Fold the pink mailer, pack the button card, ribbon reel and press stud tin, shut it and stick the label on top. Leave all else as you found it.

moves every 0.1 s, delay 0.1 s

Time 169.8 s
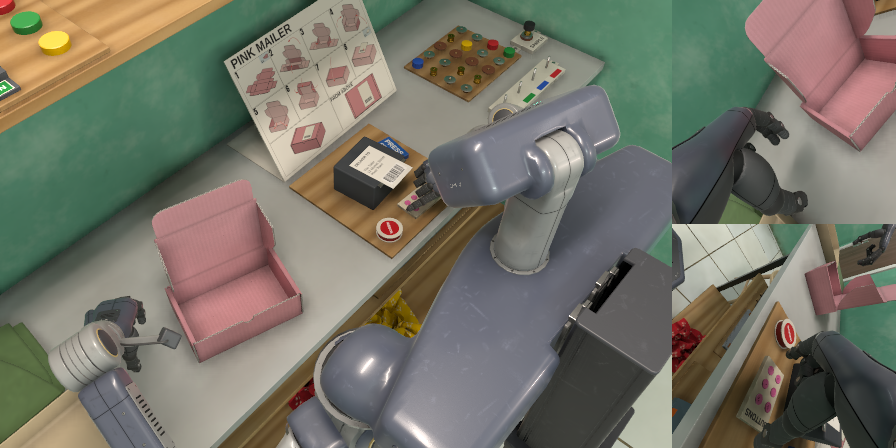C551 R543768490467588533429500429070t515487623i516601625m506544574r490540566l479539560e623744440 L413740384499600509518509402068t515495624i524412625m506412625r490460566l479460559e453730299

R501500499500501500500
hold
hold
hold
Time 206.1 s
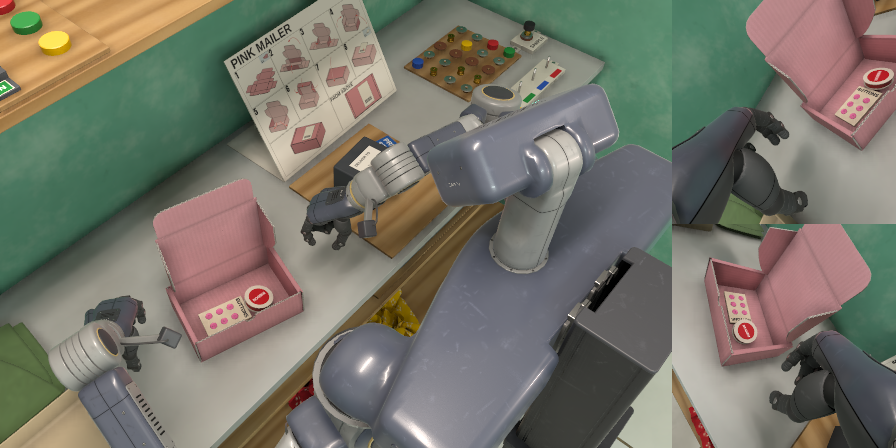C551 R490742434501600501402501520012t515534625i515579626m506544574r490540566l478539560e569709488 L413740384499600509517509402068t515495624i524412625m506412625r490460566l479460559e453730299

R461504467499486501500t500504500i500494500e456499488
R458505471499486500500t500504500i500494500e459500486
R456505475500486501500t500504500i500494500e462500484
R453504480500487501500t500504500i500493500e465499483
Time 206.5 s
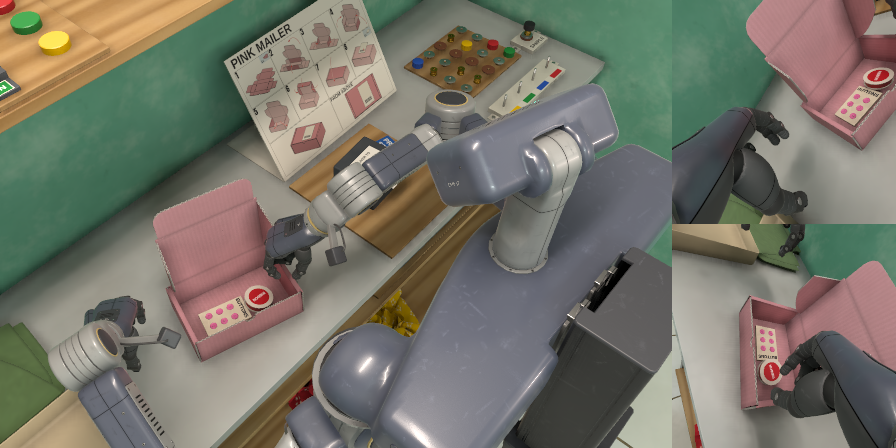C551 R472744420501600500400501498004t515539625i515572626m506544574r490540566l478539560e547708482 L413740384499600509517509402068t515495624i524412625m506412625r490460566l479460559e453730299

R451504484499488501500t500504500i500493500e468498482
R450504489499489501500i500493500
R453503493500491501500i501493500
R471501497500495501500i501493500
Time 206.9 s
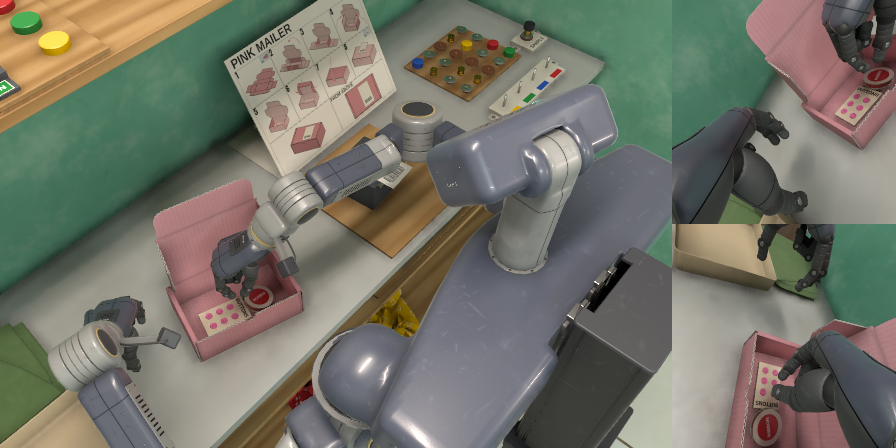C551 R450746412501600500402501481000t515543625i515564626m506544574r490540566l478539560e532707474 L413740384499600509517509402068t515495624i524412625m506412625r490460566l479460559e453730299

R491500501i501493500
Ri501493500
Ri501493500
R501499501500500501500t500504498i500494498
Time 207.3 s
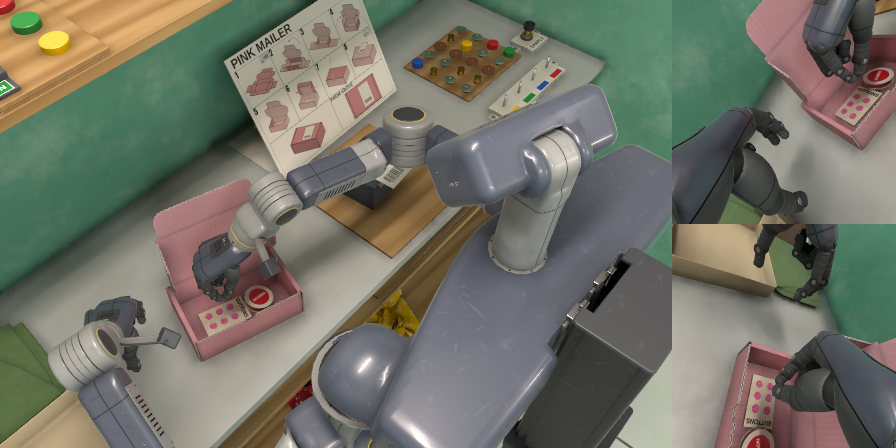C551 R445747412501600500402501478000t515543625i517556627m506544574r490540566l478539560e528707470 L413740384499600509517509402068t515495624i524412625m506412625r490460566l479460559e453730299

Rt501511496i502487495m500500498r500500498l501500498
Rt501508497i501492497m500500497r500500497l501500497
Rt500502500i500499500m500500497
Rt500501499i499501500r500501498l500500499
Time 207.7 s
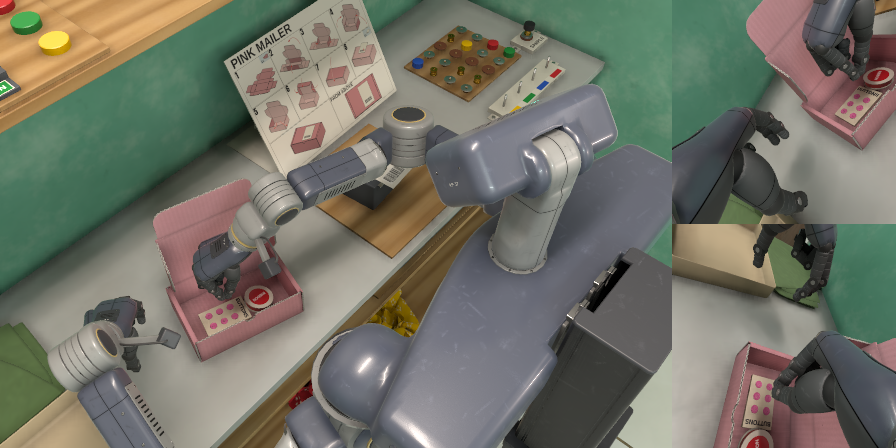C551 R445747412500600500403500478000t515541625i517551625m506544572r490540564l479539558e528707471 L413740384499600509518509402068t515495624i524412625m506412625r490460566l479460559e453730299

Rt500502499i500501500m500500501r500501500l500500501
Rt501506498i501497499m500500501l500500501
Rt500504499i500499500
Rt500503499i500501500m500500501r500500501
Rt500505498i500499499
Rt501506498i501497499m500500499r500500499
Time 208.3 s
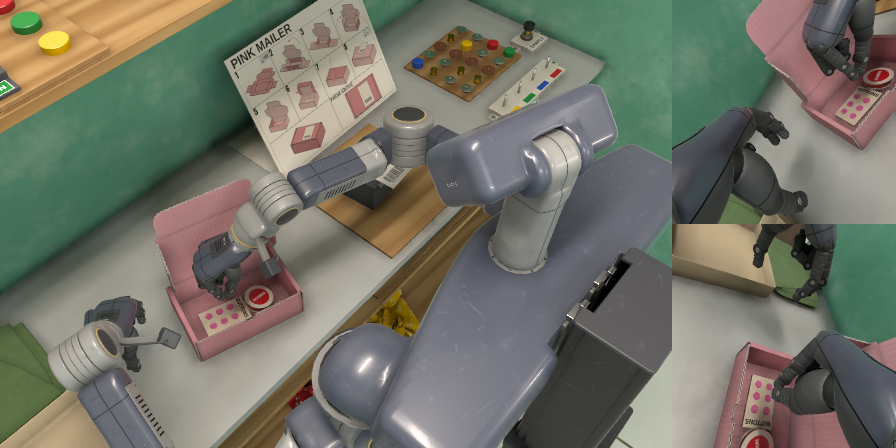C551 R445747412500600500403500478000t514540625i517551626m506544572r490541564l479539558e528707471 L413740384499600509517509402068t515495624i524412625m506412625r490460566l479460559e453730299

Rt500503499i500501500m500500499r500500499
Rm500499500r500500501
Rm500500501
Rm500500502l500500501
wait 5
Rt500503499
Ri500502500
hold
R510499501500502500500t501501500i500504501
R531497504500507500500t500485502i498520504r500500501
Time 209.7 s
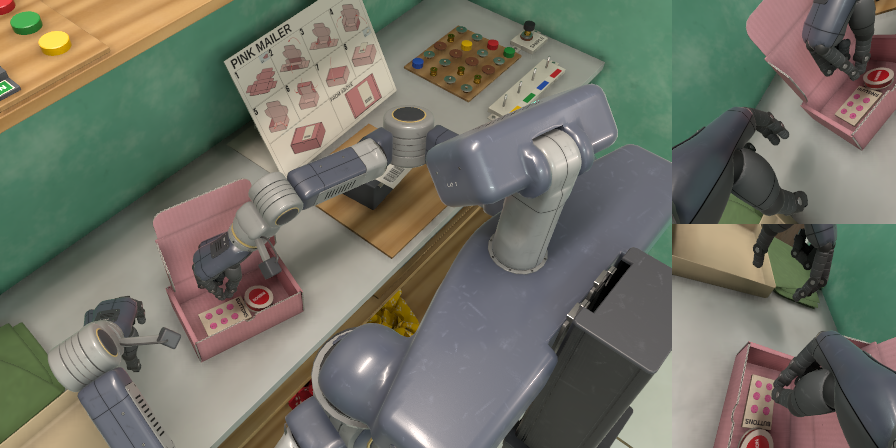C551 R445747412500600500403500478000t514539625i517550625m506544574r490541565l478539559e528707471 L413740384499600509517509402068t515495624i524412625m506412625r490460566l479460559e453730299

R548495509500512500500t500464501i498539502e526501519
R553495513500514500500t500457499i498541501l501500501e530500520
R552495517500513500500e532501518
R550494521500512500500i500518497e536501518
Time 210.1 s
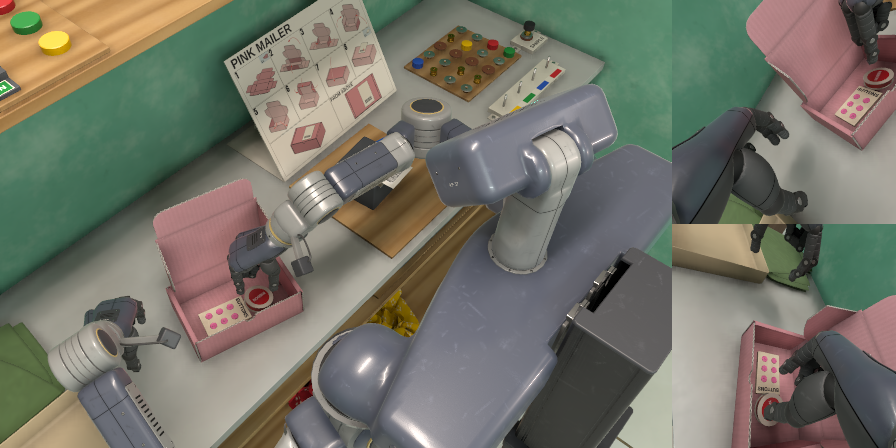C551 R462745416500600500400500493038t514509627i515581629m506544574r490541566l478539559e538708478 L413740384499600509517509402068t515495624i524412625m506412625r490460566l479460559e453730299

R547495525500512499500e539500517
R545495529500512499500t501499499e543501514
R543496533500512499500i500502499e548502512
R537498539500512499500t501501500i500500499e553504509
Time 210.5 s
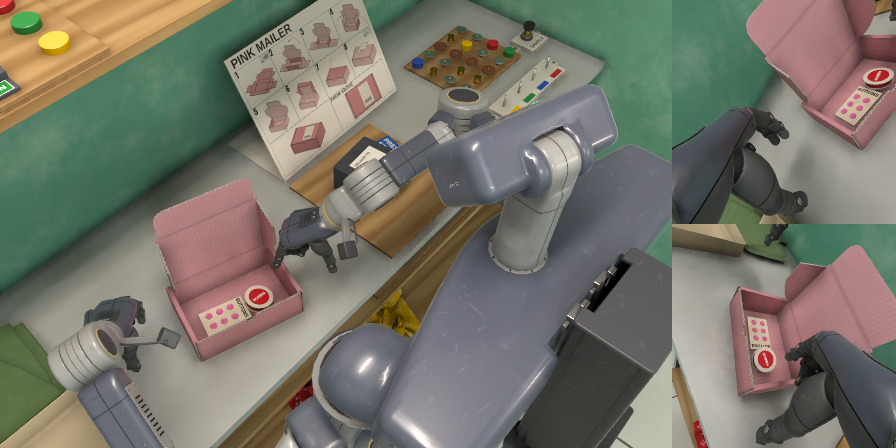C551 R482743427499600500401499512062t515494624i515598626m506544574r490541566l479539560e556708485 L413740384499600509517509402068t515495624i524412625m506412625r490460566l479460559e453730299

R530499545500512499500t500501500e554503504
R524500548500512499500e553503500
R520502549500511499500e549503496
R519502549500511500500e545504492
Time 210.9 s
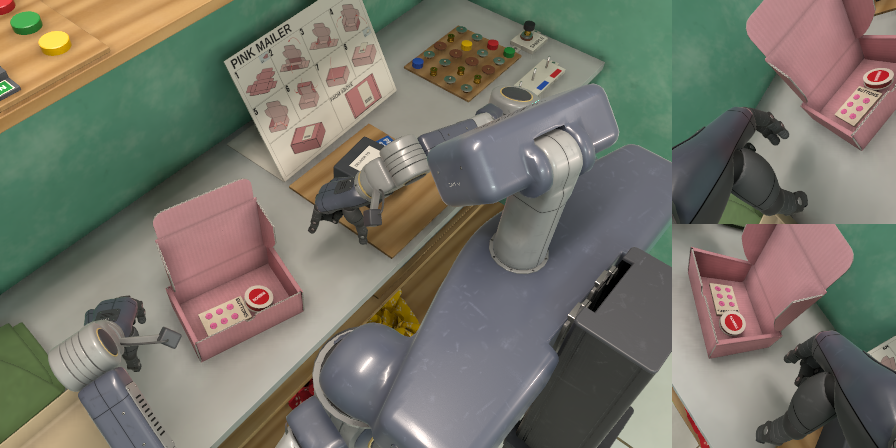C551 R496742446500600500405500530058t515495624i515594627m506544574r490541566l479539560e580710488 L413740384499600509517509402068t515495624i524412625m506412625r490460566l479460559e453730299

R519502549501511500500e541503491
R519502550501511500500e536502489
R519502550500511500500e532502488
R519501549500510500500e527501489
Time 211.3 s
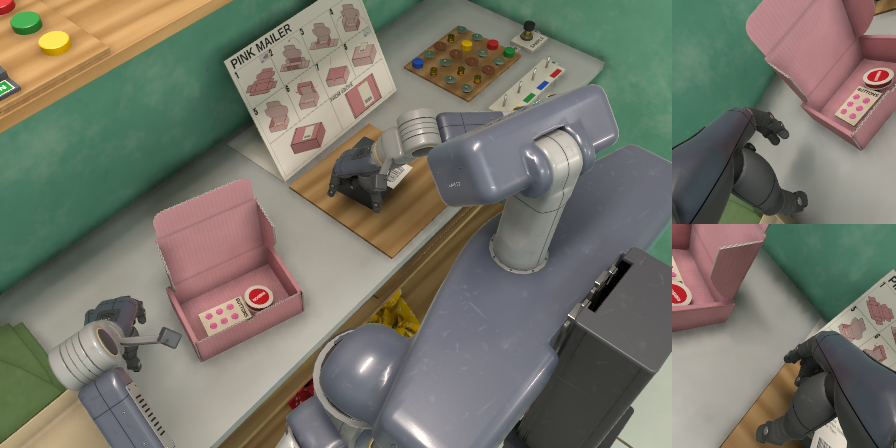C551 R504743468500600500411500545058t515495624i515594627m506544574r490541566l479539560e599712483 L413740384499600509518509402068t515495624i524412625m506412625r490460566l479460559e453730299

R519501549501511500500e521501490
R519502549501511500500e517501491
R519502549500511500500e514499493
R519502549500511500500e510499495
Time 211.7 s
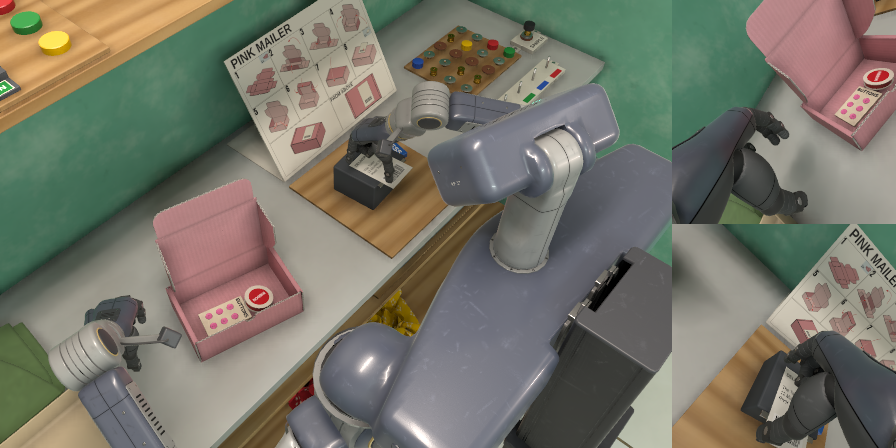C551 R512744491500600500420500559058t515495624i515594627m506544574r490541566l479539560e610712479 L413740384499600509517509402068t515495624i524412625m506412625r490460566l479460559e453730299

R519501549501511500500e505499497
R519501549501511500500e504499498
R519501548501511500500e501497500
R519502548500511500500e498497502
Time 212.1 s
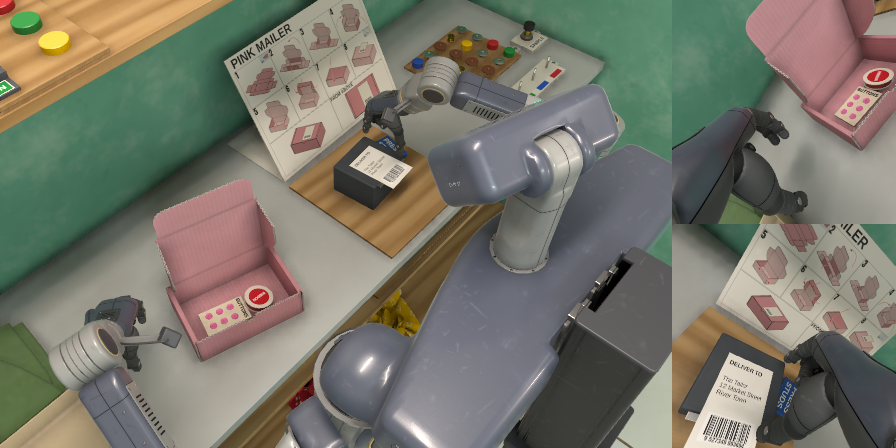C551 R520745513500600500431500572058t515495624i515594627m506544574r490541566l479539560e613712477 L413740384499600509517509402068t515495624i524412625m506412625r490460566l479460559e453730299

R516501541500509500500e497498503
R508500521501505500500e497499502
hold
hold
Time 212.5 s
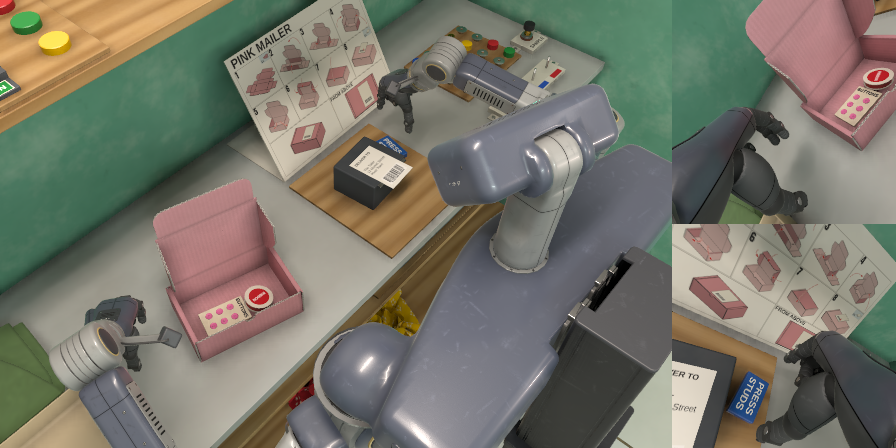C551 R526746530500600499441501580058t515495624i515594627m506544574r490541566l479539560e613711478 L413740385499600509517509402068t515495624i524412625m506412625r490460566l479460559e453730299

hold
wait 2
R500500499
hold
hold
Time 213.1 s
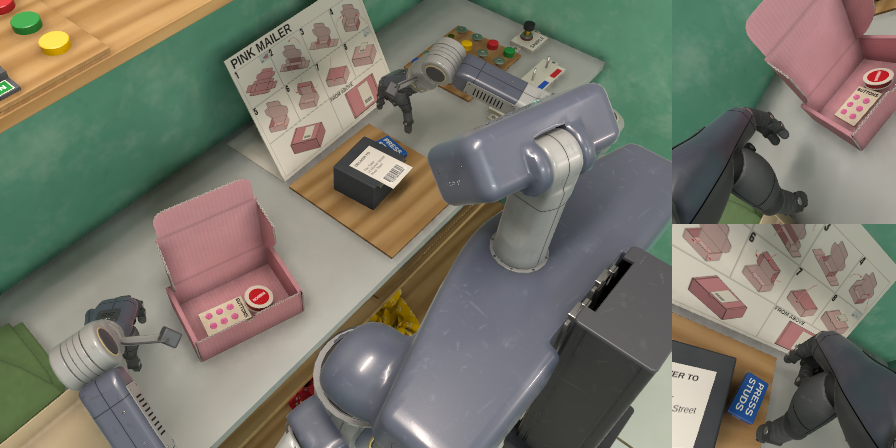C551 R526746529500600500441500580058t515495624i515594627m506544574r490541566l479539560e613711478 L413740384499600509517509402068t515495624i524412625m506412625r490460566l479460559e453730299

R499522501500499500500t500501500i500506498
R498544502500498500500i500503498e497522494
R498552502500498500500i500503498e497525492
R500549501e497524491
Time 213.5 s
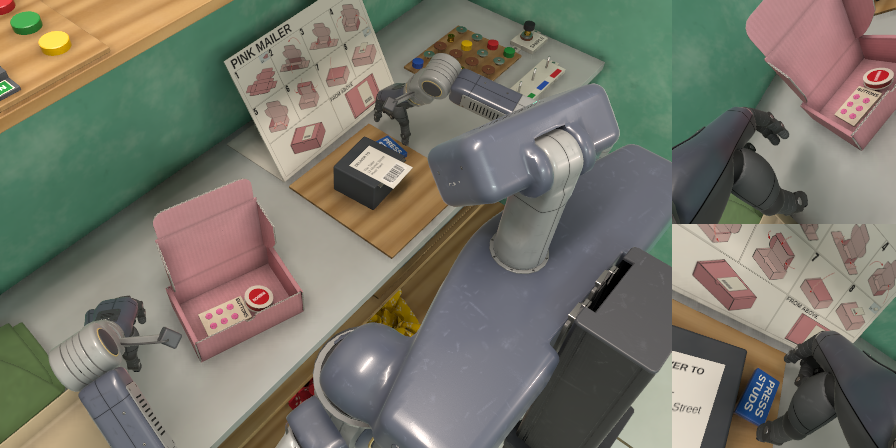C551 R525759530500600500439500579057t515496624i515594627m506544574r490541566l479539560e612716476 L413740384499600509517509402068t515495624i524412625m506412625r490460566l479460559e453730299

R501535499e498517493
R501519498
R501507499t500503501i500506499
Rt500510501i500501500m500500499r500500498l500500498
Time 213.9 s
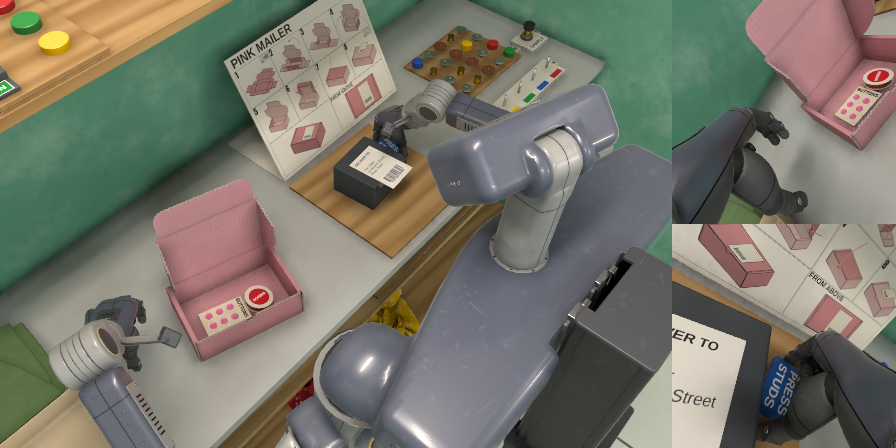C551 R525772530500600500439500579057t515497624i515593627m506544574r490541566l479539560e611723473 L413740384499600509517509402068t515495624i524412625m506412625r490460566l479460559e453730299

Rt500515502i500494501m500500497r500500497l500500497
Rt500517501i500487502r500500497
Rt500513500i500489501m500500497r500500497l501500497
Rt500514499i500487501m500500497r500500497
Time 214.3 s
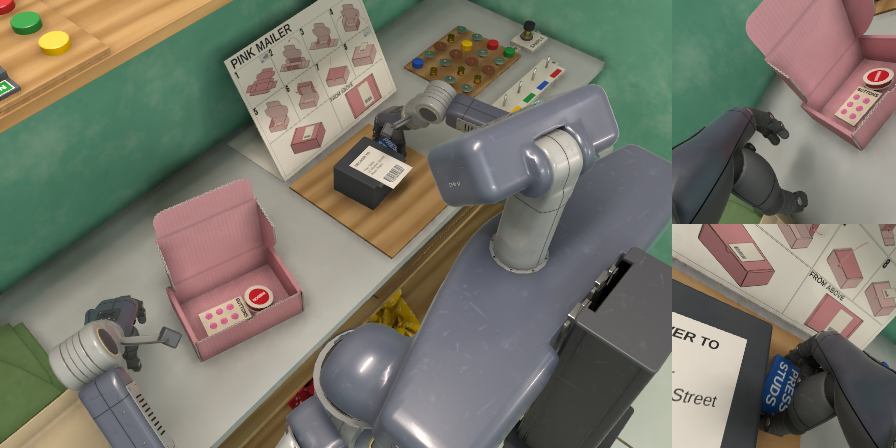C551 R525772530500600500439500579047t515506626i515593627m506544571r490540563l479539557e611724473 L413740384499600509517509402068t515495624i524412625m506412625r490460566l479460559e453730299

Rt501518499i501484501m500500497l501501498
Rt501521499m500500497r500500497l500500498
Rt501522499m500500497l500500498
Rm500500497r500501497l500500498
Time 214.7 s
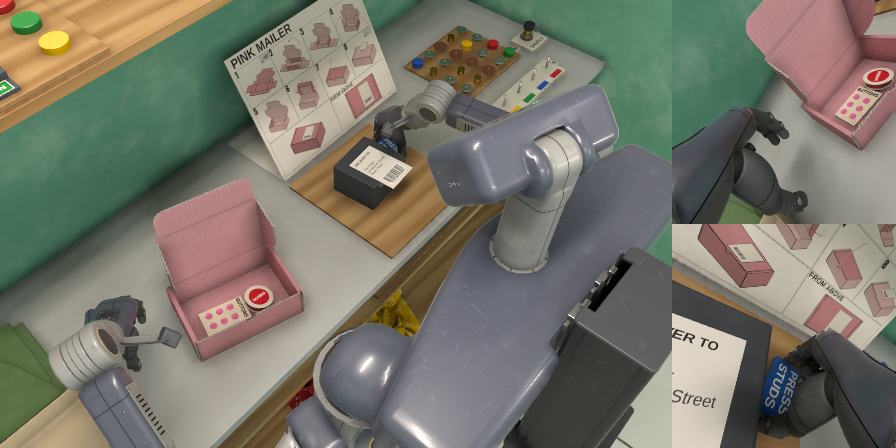C551 R525772530500600500439500579048t515504625i516590628m506544567r490540560l479540554e611724473 L413740384499600509517509402068t515495624i524412625m506412625r490460566l479460559e453730299

hold
Rm500500497r500501498l500501498
R501499499
R501496499
R500491499t502522499i500486501m500501499r500501499l500501499
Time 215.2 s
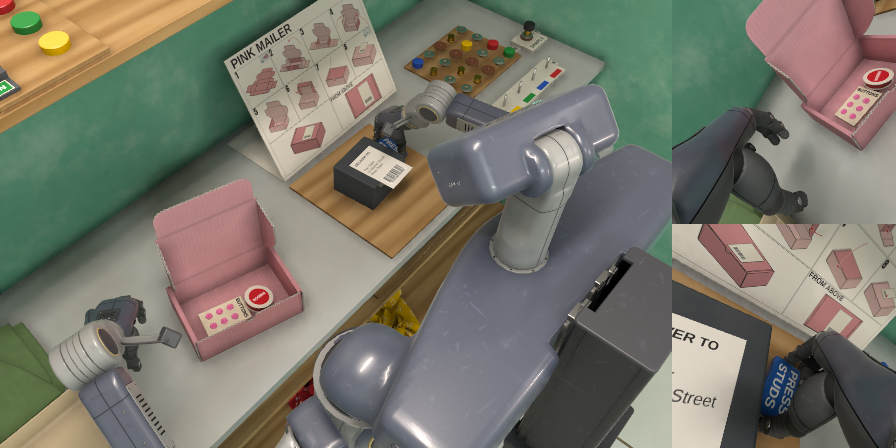C551 R525772530500600500439500579048t515504625i516590628m507544563r490541557l478541552e611724473 L413740384499600509517509402068t515495624i524412625m506412625r490460566l479460559e453730299

R500484500
R501476500
R501467500e502483507
R500462499e501478509
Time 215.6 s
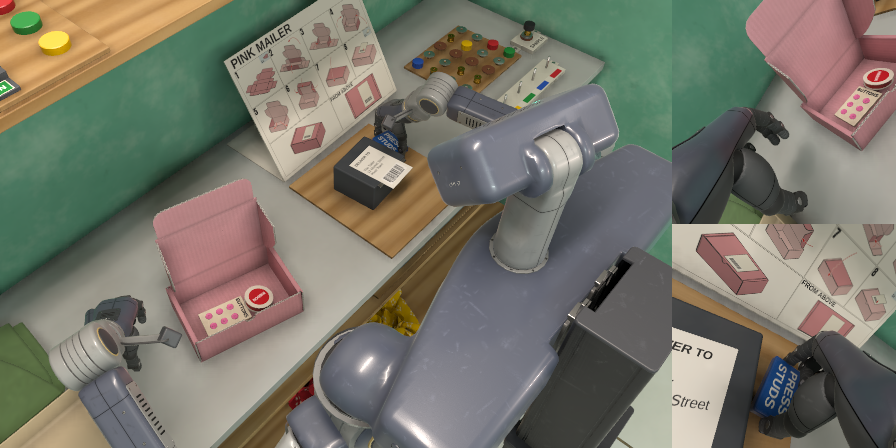C551 R525766530500600500439500579049t515503625i515590628m506545562r490542556l478542551e611721474 L413740384499600509517509402068t515495624i524412625m506412625r490460566l479460559e453730299

R500459499
R500466499
R500483499
R501496499
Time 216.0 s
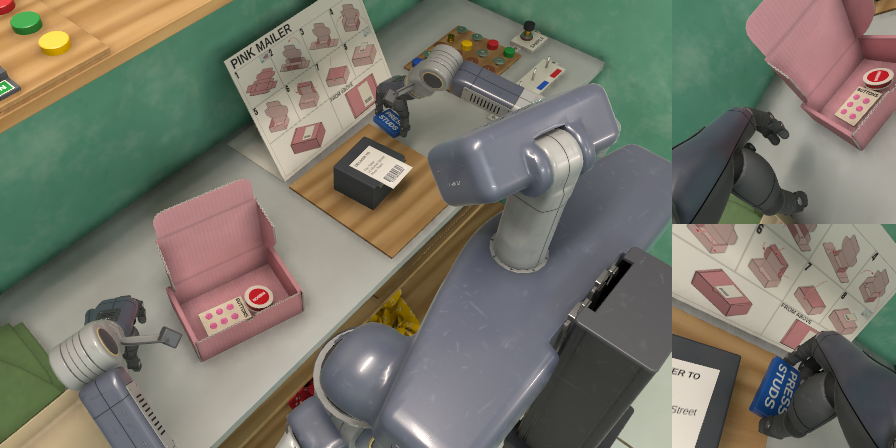C551 R525750530500600500439500579049t515503625i515590628m506545562r490542556l478542551e612712478 L413740384499600509517509402068t515495624i524412625m506412625r490460566l479460559e453730299

hold
R501499500
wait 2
R501499500
hold
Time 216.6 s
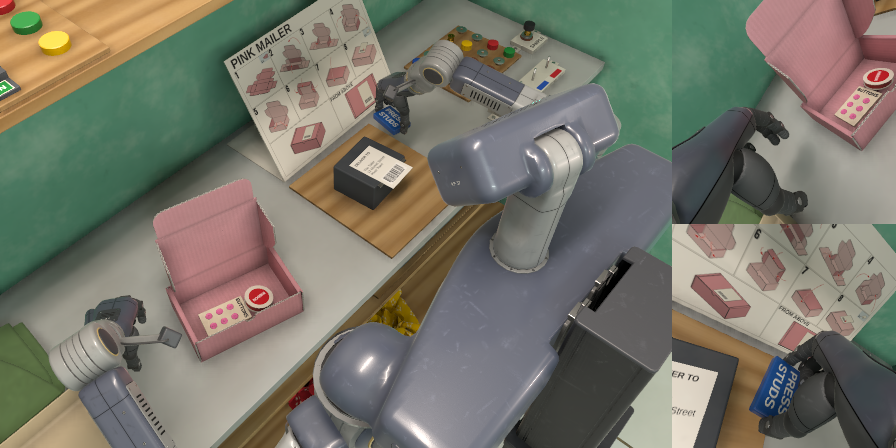C551 R525749530500600500439500579049t515503625i515590628m506545562r490542556l478542551e612712478 L413740384499600509517509402068t515495624i524412625m506412625r490460566l479460559e453730299

hold
hold
R493497478500495500500
R485496456500491500500e505502497
R483496448500490500500e501501499
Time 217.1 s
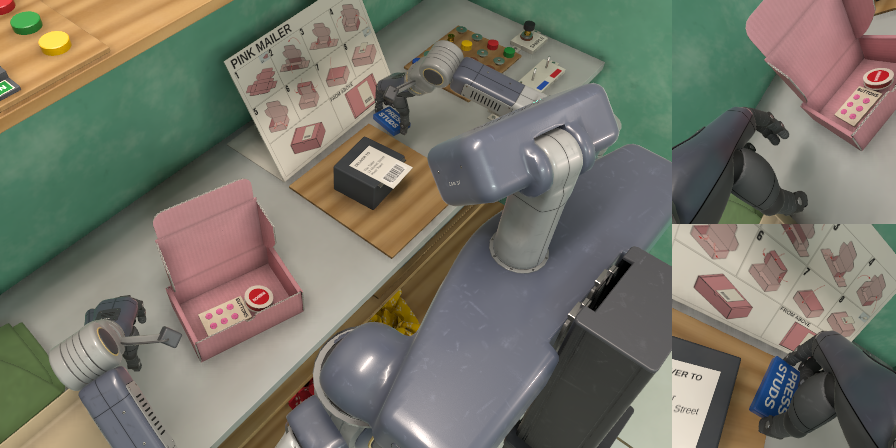C551 R524748527500600500436500577049t515503625i515590628m506545562r490542556l478542551e612712477 L413740385499600509517509402068t515495624i524412625m506412625r490460566l479460559e453730299

R483496448500489500500e499501500
R482496449500489500500e497502502
R483496450500489500500e493501504
R483496449499489500500e489500506
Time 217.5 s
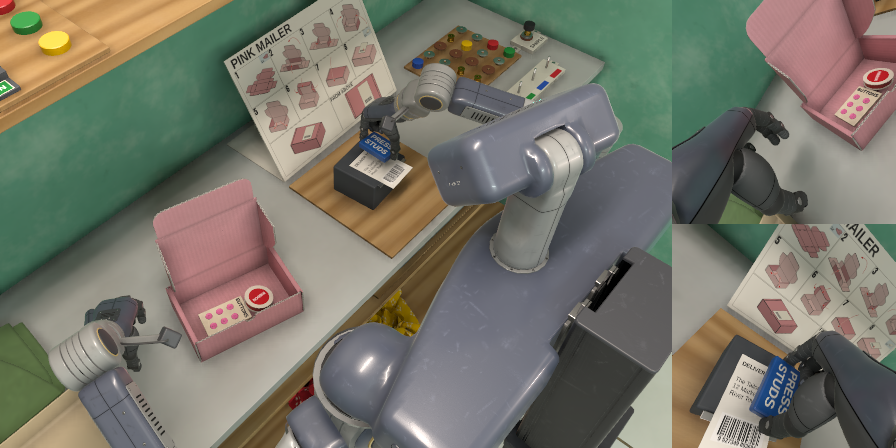C551 R516747504500600501425500566049t515503625i515590628m506545562r490542556l478542551e612713477 L413740384499600509517509402068t515495624i524412625m506412625r490460566l479460559e453730299

R483496449499489500500e486499508
R483496449499489500500e482500509
R483496450500490500500e477499511
R482496450500490500500e473497513
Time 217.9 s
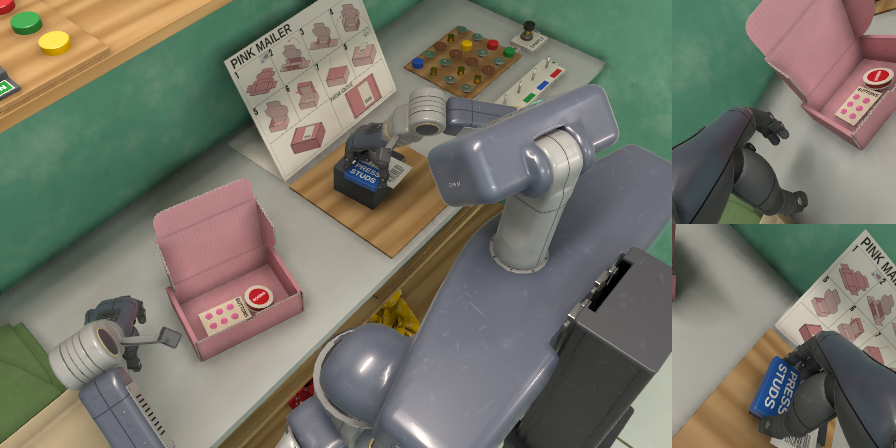C551 R508745482500600500415500552049t515503625i515590628m506545562r490542556l478542551e606713480 L413740384499600509517509402068t515495624i524412625m506412625r490460566l479460559e453730299

R483496450500489500500e468497512
R483496450499489500500e464497511
R483496450499489500500e459497510
R483496449500489500500e454495509
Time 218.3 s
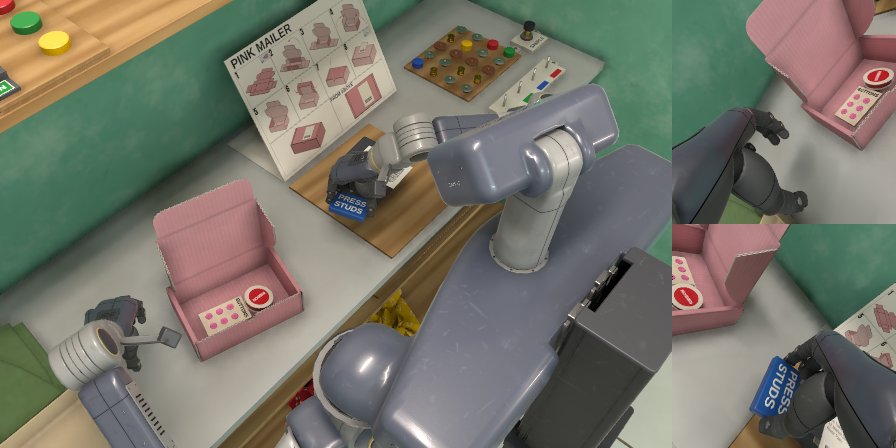C551 R500744459500600500407500538049t515503625i515590628m506545562r490542556l478542551e592711485 L413740384499600509517509402068t515495624i524412625m506412625r490460566l479460559e453730299

R482496450500489500500
R479497452500489500500
R475499455500488501500
R468501460499487501500e450496492
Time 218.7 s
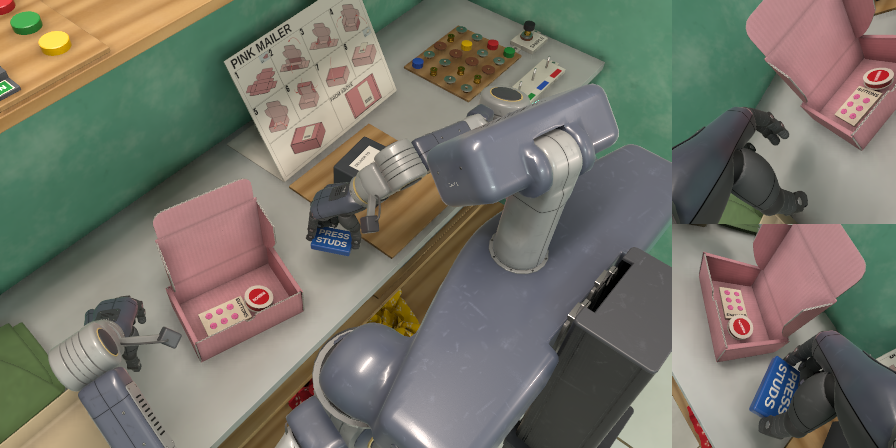C551 R491742437501600500402500522049t515503625i515590628m506545562r490542556l478542551e569710487 L413740384499600509517509402068t515495624i524412625m506412625r490460566l479460559e453730299

R461503466499486500500
R457504471500486500500
R455504475500486501500
R453504480499487501500t501524499r499501499e465497483
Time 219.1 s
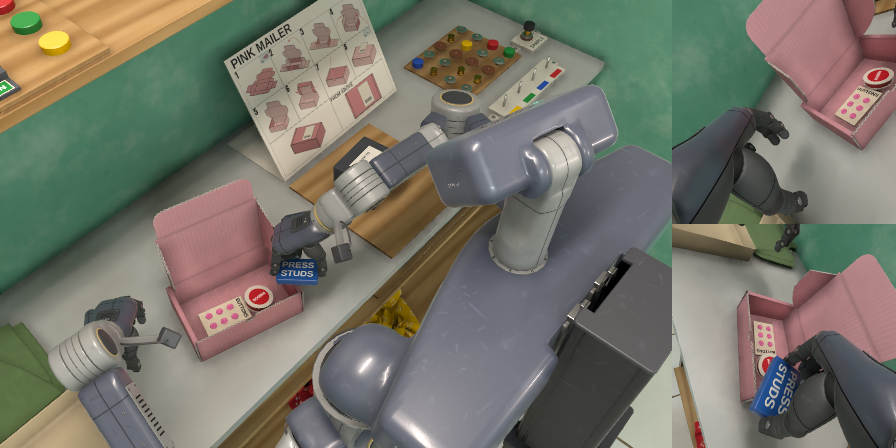C551 R475744421501600500400501501049t515503625i515590628m506545562r490542556l478542551e548708482 L413740384499600509517509402068t515495624i524412625m506412625r490460566l479460559e453730299

R451505484499488501500e467495482
R450504489500490501500
R453503494500492501500
R471502498500495501500
